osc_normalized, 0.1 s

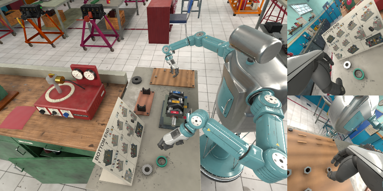R 427 -400 40, 0 0 -100, -55 84 0, 26, tips 15 26 124, 24 67 126, 6 68 126. L 508 384 203, 0 0 -100, -95 -31 0, 31, tips 16 -15 108, 16 -79 109, 6 -44 74. Base. Camera 561 781 938, 9 -71 -70, -100 -6 -7

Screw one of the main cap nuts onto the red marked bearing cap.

[0.007, 0.004, -0.044, -0.012, 0.001, 0.001, 0.45, 0.000, 0.000, 0.000, 0.000, 0.000, 0.000, 0.000, 0.000, 0.000, 0.000, 0.000, 0.000, 0.000, 0.000, 0.000, 0.35, 0.000, 0.000, 0.000, 0.000, 0.000, 0.000, 0.000, 0.000, 0.000, 0.000, 0.000, 0.000]
